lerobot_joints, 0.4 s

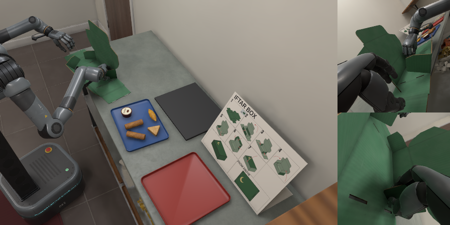R joints 0 30 -17 119 37 -51 -42, 562 -177 19, 51 -5 -86, 45 87 22, 0, tips 19 44 120, 25 59 124, 6 58 123, -13 57 121. L joints 6 49 -8 112 104 -57 -56, 522 167 77, 20 -50 -84, -29 79 -54, 43, tips 17 -17 123, 26 -77 124, 6 -77 125, -15 -77 121. Torso joints 634. Base. Camera -158 -1345 1128, 50 47 -73, 69 -73 0
{"right_j1.pos": 0.2, "right_j2.pos": 30.3, "right_j3.pos": -16.8, "right_j4.pos": 118.7, "right_j5.pos": 37.3, "right_j6.pos": -50.9, "right_j7.pos": -42.1, "right_grip.pos": 0, "right_thumb_x.pos": 19.0, "right_thumb_y.pos": 44.2, "right_thumb_z.pos": 119.5, "right_index_x.pos": 24.6, "right_index_y.pos": 58.6, "right_index_z.pos": 123.7, "right_middle_x.pos": 5.6, "right_middle_y.pos": 58.1, "right_middle_z.pos": 123.2, "right_ring_x.pos": -13.4, "right_ring_y.pos": 56.5, "right_ring_z.pos": 120.8, "left_j1.pos": 6.2, "left_j2.pos": 48.5, "left_j3.pos": -7.8, "left_j4.pos": 111.8, "left_j5.pos": 103.9, "left_j6.pos": -56.5, "left_j7.pos": -56.4, "left_grip.pos": 45, "left_thumb_x.pos": 17.2, "left_thumb_y.pos": -17.0, "left_thumb_z.pos": 123.3, "left_index_x.pos": 26.3, "left_index_y.pos": -77.0, "left_index_z.pos": 124.1, "left_middle_x.pos": 5.6, "left_middle_y.pos": -76.9, "left_middle_z.pos": 124.7, "left_ring_x.pos": -15.3, "left_ring_y.pos": -77.0, "left_ring_z.pos": 121.3, "t1.pos": 633.8, "forward.pos": 0.0, "left.pos": 0.0, "turn_left.pos": 0.0}

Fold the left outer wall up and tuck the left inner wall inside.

{"right_j1.pos": 0.3, "right_j2.pos": 30.2, "right_j3.pos": -17.4, "right_j4.pos": 117.0, "right_j5.pos": 37.3, "right_j6.pos": -50.9, "right_j7.pos": -42.5, "right_grip.pos": 0, "right_thumb_x.pos": 18.5, "right_thumb_y.pos": 49.8, "right_thumb_z.pos": 117.4, "right_index_x.pos": 23.6, "right_index_y.pos": 50.5, "right_index_z.pos": 121.2, "right_middle_x.pos": 5.6, "right_middle_y.pos": 55.8, "right_middle_z.pos": 122.1, "right_ring_x.pos": -13.5, "right_ring_y.pos": 53.9, "right_ring_z.pos": 119.8, "left_j1.pos": 5.6, "left_j2.pos": 46.0, "left_j3.pos": -3.2, "left_j4.pos": 101.2, "left_j5.pos": 113.2, "left_j6.pos": -66.5, "left_j7.pos": -69.5, "left_grip.pos": 45, "left_thumb_x.pos": 17.1, "left_thumb_y.pos": -17.0, "left_thumb_z.pos": 123.3, "left_index_x.pos": 26.3, "left_index_y.pos": -76.9, "left_index_z.pos": 124.0, "left_middle_x.pos": 5.6, "left_middle_y.pos": -76.5, "left_middle_z.pos": 124.1, "left_ring_x.pos": -15.6, "left_ring_y.pos": -77.0, "left_ring_z.pos": 121.3, "t1.pos": 633.1, "forward.pos": 0.0, "left.pos": 0.0, "turn_left.pos": 0.0}
